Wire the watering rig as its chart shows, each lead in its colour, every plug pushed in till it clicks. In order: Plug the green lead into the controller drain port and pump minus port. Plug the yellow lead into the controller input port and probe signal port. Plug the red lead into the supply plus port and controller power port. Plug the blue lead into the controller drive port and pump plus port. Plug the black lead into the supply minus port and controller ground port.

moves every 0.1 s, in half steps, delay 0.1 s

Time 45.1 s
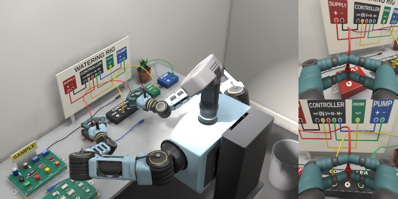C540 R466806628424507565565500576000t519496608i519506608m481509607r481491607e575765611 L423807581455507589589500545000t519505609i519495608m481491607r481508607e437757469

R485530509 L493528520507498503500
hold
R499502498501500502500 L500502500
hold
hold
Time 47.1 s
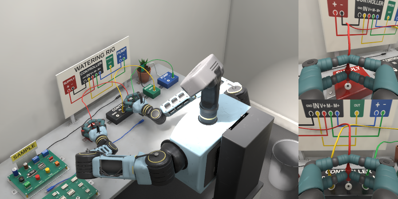C540 R463813630426502567567500574000t519496608i519506608m481509607r481491607e567771607 L422814585454503589589500546000t519505609i519495608m481491607r481508607e440765476

R502512499 L499512498
R502512499 L501512497
R502516499 L501516497
R502518499 L502518499
R502520499 L502520499
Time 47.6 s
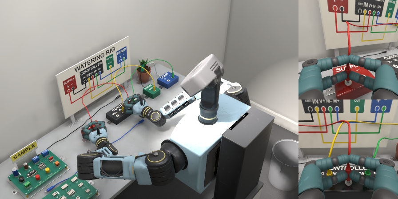C540 R463817630426502567567500574000t519496608i519506608m481509607r481491607e566773606 L422817585454502589589500546000t519505609i519495608m481491607r481508608e441767477

R501524497 L502524499
R501524497m500477474 L499526498r500477473
R502528499 L499530498
R500522500 Le506508510
hold
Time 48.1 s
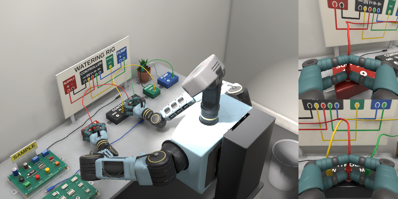C540 R463819630426501568568500574000t519496608i519506608m481509608r481491607e565775605 L422820585454502589589500546000t519505609i519495608m481491607r481509608e442770478

R500514500 L500512500
R500506500 L500506500
R500504500 L500502500
R500500500e499492503 L500500500
hold
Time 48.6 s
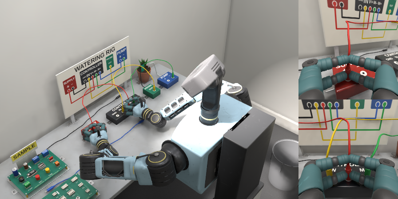C540 R463819630426502567567500574000t519496608i519506608m481509608r481491607e565775605 L422820585454503589589500546000t519505609i519495608m481491607r481509608e442769479

R502500499500500500500
hold
hold
hold
R502498499
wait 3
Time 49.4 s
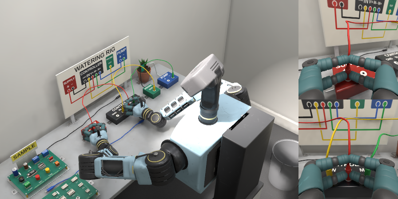C540 R463819630426503567567500574000t519496608i519506608m481509608r481491607e565774606 L422820585454503589589500546000t519505609i519495608m481491607r481509608e442768478

Rt500515484i500477473m500478475r500522475 Lt500484482i500522473m500522475r500478474
R502500499t500507491i500486484m500485486r500515486 Lt500492490i500514485m500515486r500485485
R501502497t500494499i500502497m500499498r500501498 Lt500505498i500498497m500501498r500500497
Rt500488501i500511500m500508501r500492501 Lt500511500i500488501m500493501r500508501
Rt500487503i500512502m500509502r500491502 Lt500511501i500487502m500492502r500509501
Rt500492502i500510501m500508502r500491502 Lm500491503r500509503
Ri500504501m500503501r500497501 Lt500502500i500496501m500496501r500504501
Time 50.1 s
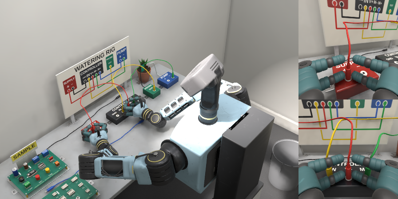C540 R463820630426503567567500574015t519484609i519515609m481516609r481484608e565775605 L422820585454503589589500546015t519516609i519485608m481485608r481515608e442768478

Rt500501500 Lt500500501m500499500r500500501
R502498499t500501500 Lt500499500m500501500r500499500
Ri500499500 L501500497
hold
R502498499
R508494493t500498500i500502500m500501500r500499500 L503494493t500502500i500499500m500498500r500501500
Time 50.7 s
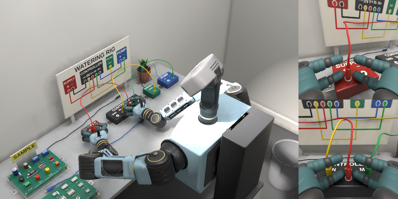C540 R463820630426503567567500574017t519483609i519517609m481517609r481483609e565775605 L422820585454503589589500546018t519517609i519483609m481483609r481517609e442769478

R523486480i500502500 L511490479
R540472465500498500500 L519482465497504499500
R555450451499494498500 L524470453488516495500i500499500
R555440448497480495500e574454530 L523460449476530491500e469444413
R545446459492456486500e594432533 L521454453465544488500
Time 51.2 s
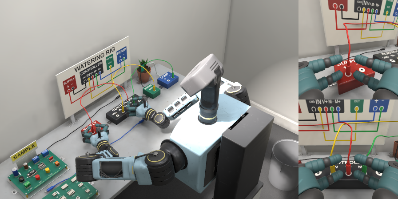C540 R468816625425504566566500575021t519481609i519519609m481518609r481482609e571773608 L424818581456505590590500544021t519519609i519482609m481481609r481518609e440766473

R532464472487434478500e604422526 L518454457455552487500
R523476480484420470500 L512458458449556488500
R519486482487416466500 L508466458445554491500
R517490481490418464500 L502476457446550495500
R513496483494424459500 L499484456446546499500
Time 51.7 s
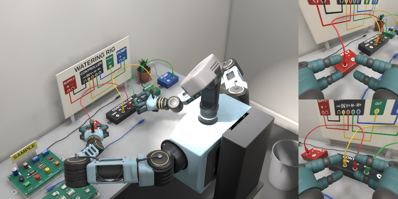C540 R474808618406520528529499596021t519481609i519519609m481518609r481482609e591759613 L428810572490536593599501511021t519519609i519481609m481481609r481518609e435749456

R515502486501428451500 L496490454444544503500
R514504485507428445500 L495494452439544506500
R512506481513432439500 L493498453435544513500
R508510474517438434500 L491504454435542516500
R506518475526450426500 L492512456435542520500
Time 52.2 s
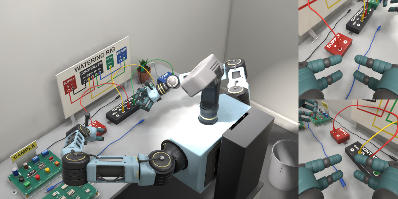C540 R476809612417552479475499597021t519481609i519519609m481518609r481482609e594758612 L428809562515570569597501478021t519519609i519481609m481481609r481518609e436742454

R505526476535460421500e382446505 L493520457435542524500
R502532480543466419500e369442494 L494530462437542531500
R501534483546470421500e358446480 L496538465441542533500e514488587
R499538487550468428500 L497546472446540534500e515506580
R499540487549464438500 L499552475452536533500
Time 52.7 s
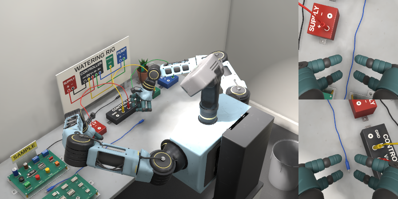C540 R477816607465591477446500584021t519481609i519519609m481518609r481482609e571748613 L427815553515595526586501449021t519519609i519481609m481481609r481518609e437735469

R500542488541468452500 L500552481464528526500
R501542490530474468500 L501548486476520519500e507530540
R501530495518484483500 L502532492e502528520
R502516496 L502516496494504506500e502518511
Le500512504
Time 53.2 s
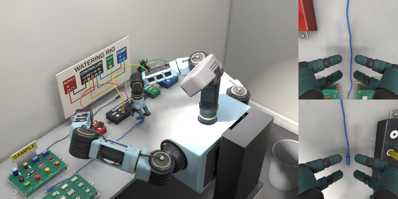C540 R478825606499600499429500571021t519481609i519519609m481518609r481482609e552746606 L426825549501600501574500433021t519519609i519481609m481481609r481518609e439739479

hold
hold
hold
hold
R502516499500502500500
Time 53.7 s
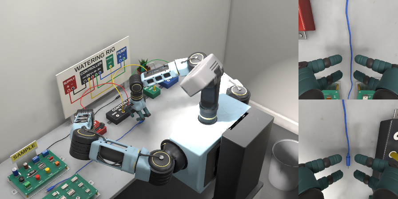C540 R478826606500600500429500570021t519481609i519519609m481518609r481482609e551746606 L426826549500600500574500433021t519519609i519481609m481481609r481518609e439740479

R502532499
R502550499500502500500
R503556501500502500500
R503552501
R502542499t500505500i500495500m500495500r500505500
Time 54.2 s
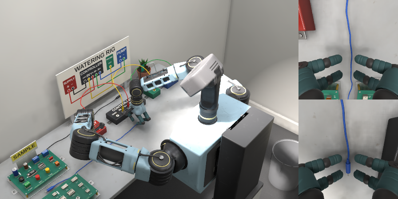C540 R478834606500600500430500571021t519481609i519519609m481518609r481482609e549750605 L426826549500600500574500433021t519519609i519481609m481481609r481518609e439740479

R502524499
Rt500505500i500495500m500495500r500505500
Rt500505500i500495500m500495500r500505500
Rt500505500i500495500m500495500r500505500
Rt500505500i500495500m500499500r500499500
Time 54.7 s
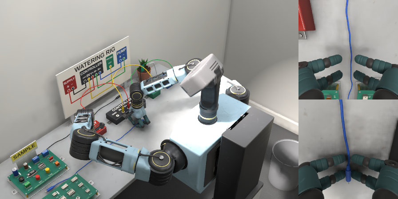C540 R478839606500600500430500571007t519489609i519512609m481512609r481488609e549753604 L426826549500600500574500433021t519519609i519481609m481481609r481518609e439740479

Rt500505500i500495500m500501500r500499500
Rt500505500i500495500
Rt500505500i500495500
Rt500505500i500495500
Rt500504496i500493495m500493496r500506496
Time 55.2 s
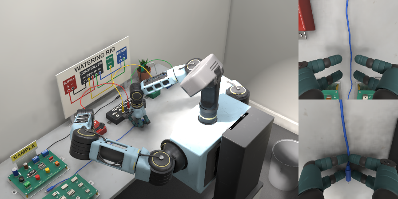C540 R478838606500600500430500571000t519494610i519508610m481513609r481487609e549753604 L426826549500600500574500433021t519519609i519481609m481481609r481518609e439740479

Rt500512489i500482484m500482486r500518486
Rt500517481i500475471m500476475r500524475
Rt500518480i500475469m500476473r500524473
Rt500516482i500477472m500479477r500522477
R505494501i500477471m500478476r500522476
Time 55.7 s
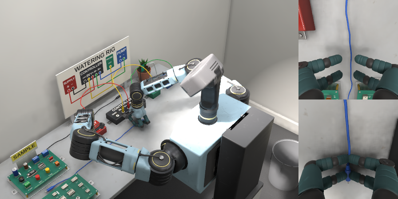C540 R478838606500600500430500571000t519496609i519506609m481508607r481491607e549753604 L426826548500600500574500433021t519519609i519481609m481481609r481518609e439740479

R513474511t500517482r500523475
R526452524i500476471m500478475e529472518
R546436547i500476470m500478474r500523474e549462527
R566436568500498500500e567462530
R582446586500496500500t500517481e578468530
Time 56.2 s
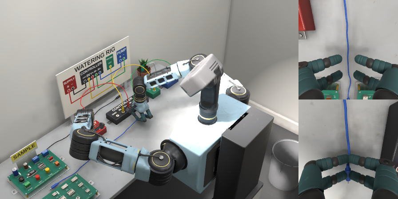C540 R483831611500600500430500571000t519496608i519506609m481508607r481491607e553749607 L426826549500600500574500433021t519519609i519481609m481481609r481518609e439740479

R591460595500496500500
R593472598499496498500
R593478598499496498500
R593482598499496498500
R591484595502496499500e558496507
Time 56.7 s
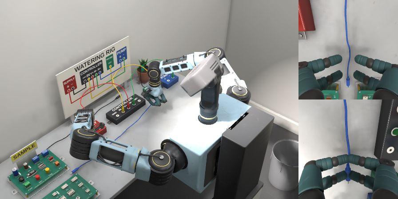C540 R502823632500600499427500569000t519496608i519506609m481508607r481491607e571745613 L426826549500600500574500433021t519519609i519481609m481481609r481518609e439740479

R580486580
R563488563502498499500
R538492536
hold
hold
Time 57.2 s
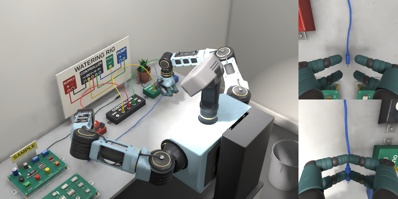C540 R515821646500600500426500567000t519496608i519506608m481508607r481491607e582744614 L426826549500600500574500433021t519519609i519481609m481481609r481518609e439740479

hold
L504516502
L509532507
L510550508500498500500
L507556508
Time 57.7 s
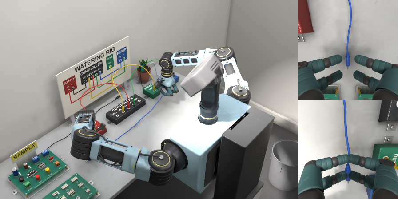C540 R516821646500600500426500567000t519496608i519506608m481508607r481491607e582744614 L427829550500600500574500433021t519519609i519481609m481481609r481518609e440742480

L505552504e508530521
L503542501t500495500i500505500m500505500r500495500e505522516
L502524499e503512510
Lt500495500i500505500m500505500r500495500e503506505
L501502497t500495500i500505500m500505500r500495500
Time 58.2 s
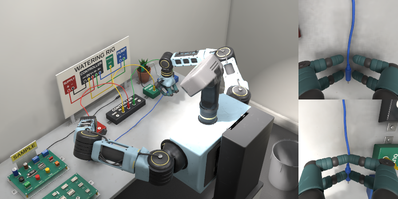C540 R515821646500600500426500567000t519496608i519506608m481508607r481491607e582744614 L428838551500600499575500434013t519514609i519485609m481485609r481514609e441747484

Lt500495500i500505500m500505500r500495500
Lt500495500i500505500m500503500r500499500
Lt500495500i500505500m500500499
Lt500495500i500505500m500499499r500501499
Lt500495500i500505500
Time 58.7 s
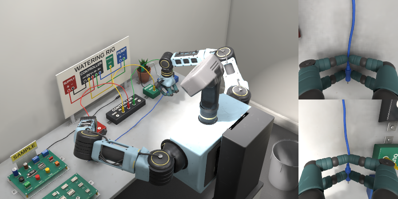C540 R516821646500600500426500567000t519496608i519506608m481508607r481491607e582744614 L428838551500600500575500433000t519507609i519492609m481487609r481512610e441747484

Lt500495500i500505500
Lt500496497i500506496m500506497r500494497
Lt500489489i500517484m500517487r500483487
Lt500483481i500524471m500524475r500476475
Lt500483481i500525470m500523475r500477475
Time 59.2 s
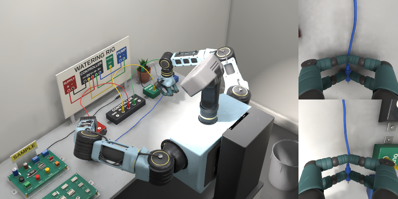C540 R515821646500600500426500567000t519496608i519506608m481508607r481491607e582744614 L428838551500600500575500434000t519505609i519493609m481490607r481509607e441747484

Lt500484483i500523473m500522478r500479478
Li500523472m500522477r500479477
R498494497 L503486501t500483482m500522476r500478476
R495488491 L507464503i500524471
R490478487 L511430510i500524470m500522475r500478475
R487472482 L515398514t500483481m500523475e501450495
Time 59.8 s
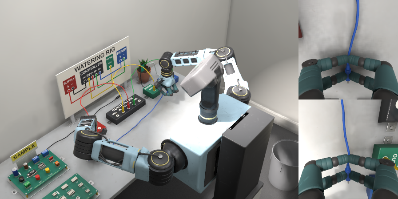C540 R515821646500600500426500567000t519496608i519506608m481508607r481491607e582744614 L428836551500600499575500433000t519504608i519494609m481491607r481509607e441746484

R486470480 L518390515e504446495
R487474482 L516402511e505454497
R492482486 L511432507r500477474e504472500
L507462503e504484502
hold
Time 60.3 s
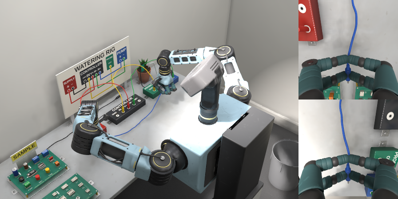C540 R512816643500600500426500567000t519496608i519506608m481508607r481491607e581742614 L431817554500600500575500433000t519504608i519494609m481491607r481509607e441736482

hold
R501498497
Lm500523474
B500499500
B500494500
B500486500
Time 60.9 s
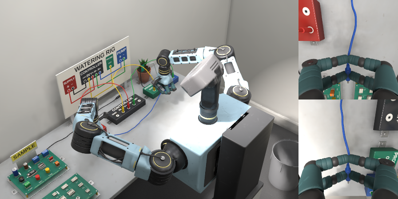C540 R512815643500600500426500567000t519496608i519506608m481508607r481491607e581742614 L431815554500600500575500433000t519504608i519494609m481491607r481509607e441735482

L503498501 B500476500
B500467500
B500459500
B499452500
Ri500477471 B499447500
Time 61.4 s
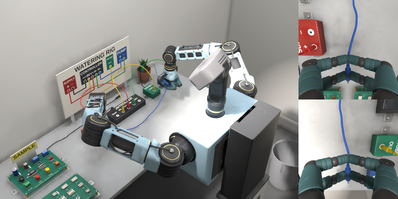C540 R522815653500600500426500567000t519496608i519506608m481508607r481491607e591742624 L440815565500600500575500433000t519504608i519494609m481491607r481509607e451735493

B500442500
B500439500
B500438500
B499438500
B499439500
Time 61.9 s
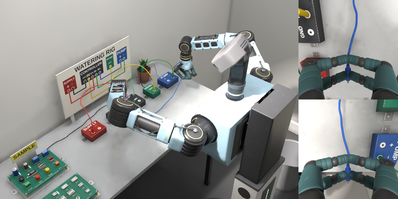C540 R543815677500600500426500567000t519496608i519506608m481508607r481491607e612742648 L462815588500600500575500434000t519504608i519494609m481491607r481509607e472735516

B500442500
B500446500
B500452500
B500459500
B500467500
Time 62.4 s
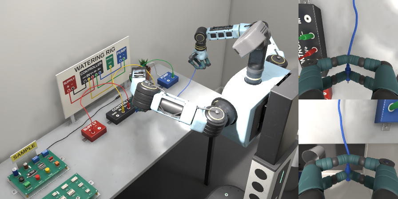C540 R564815700500600500426500567000t519496608i519505608m481508607r481491607e633742670 L483815611500600499575500434000t519504608i519494609m481491607r481509607e493735539

B500475500
B500485500
B500494500
hold
hold
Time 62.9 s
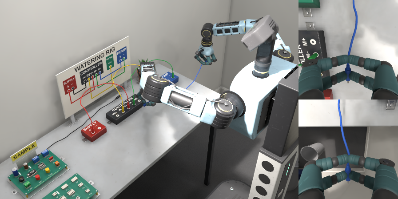C540 R572815708500600500426500567000t519496608i519505608m481508607r481491607e641742679 L491815620500600499575500433000t519504608i519494609m481491607r481509607e501735547

hold
hold
hold
R498496497 L501496497
R478484487 L495486499
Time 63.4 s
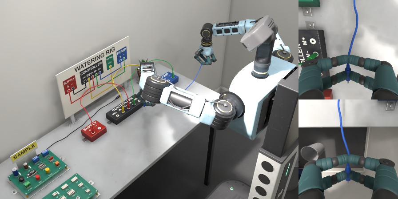C540 R572815708500600500426500567000t519496608i519505608m481508607r481491607e641742679 L491815620500600500575500433000t519504608i519494609m481491607r481509608e501735547

R457470479498502504500 L488474500503498498500
R436458471484512516500 L484460500518490487500
R423450464468520533500 L479454501535482472500
R419448462452516549500 L479452501552488455500t500483482
R419452462441506561500 L480454502565502445500
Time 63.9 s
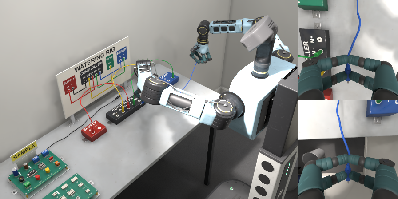C540 R562810704492599492430500571000t519496608i519505608m481508607r481491607e637742679 L489810620506599508578500437000t519504608i519494609m481491607r481509608e499735543

R422458463434498569500 L484456507574510440500e479568426
R424466462435500574500 L487462513576508441500e488574440
R426476458442518571500e516558500 L493472516575488446500e497574437
R431482455452542568500e553554499 L504482519570462454500e500576418
R442488453463564559500e584544497 L510490517561436466500e509566397
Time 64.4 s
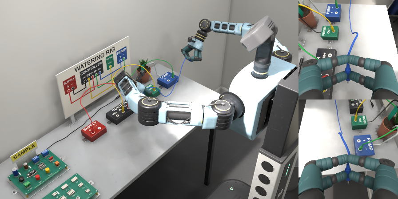C540 R544801695450573454433500574000t519496608i519505608m481508607r481491607e637752679 L487801624543573552577500436000t519504608i519494609m481491607r481509608e495748526

R454496453472580551500e595546492 L516496516553420476500
R461500458481588546500 L516500516546412484500
R461502462488590542500 L517504520542408489500
R460502463492590542500i500477472 L514506524541408494500
R462504467497588541500e455464510 L510506524539408500500e491482540
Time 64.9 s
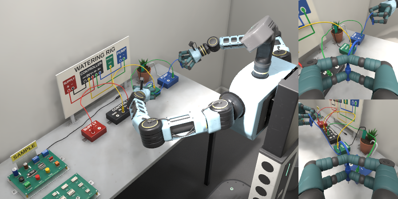C540 R532800687410540484481499598000t519496608i519505608m481508607r481491607e653759678 L488800629512540591599501486000t519504608i519494609m481491607r481509608e498756507

R464512479505590539500e418494507 L498514529536406506500e490514581
R467524492509592532500e390538495 L484526533532404511500
R465536504514592527500e367568479 L471538545528404516500
R466546513515588526500 L460546554525410518500
R469552518514564520500 L459550552518434515500
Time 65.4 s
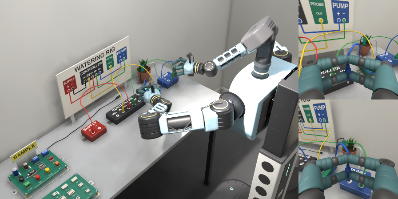C540 R522802685411514544544500590000t519496608i519505608m481508607r481491607e637760678 L484803637449514585586500551000t519504608i519494609m481491607r481509608e497760523

R472554519510536513500 L464550542513462511500
R482538513 L479536527
R491520505
R499508498501502502500
L503502501
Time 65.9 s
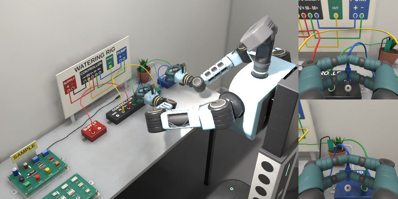C540 R517811689426503567567500574000t519496608i519505608m481508607r481491607e621771671 L476811645426503567567500574000t519504608i519494609m481491607r481509608e503772542

R502500499
Rt500517482
hold
hold
R502500499 L502500499
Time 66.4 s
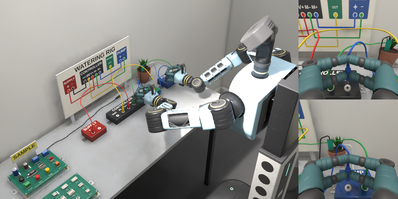C540 R517812689426503568568500574000t519496608i519506608m481508607r481491607e621772671 L476812645426503567567500574000t519504608i519494609m481491607r481509608e503772543

R502508499 L502508499
R502516499 L501518497
R501518497 L501520497
R501516497 L499518498
R501512497 L502514499
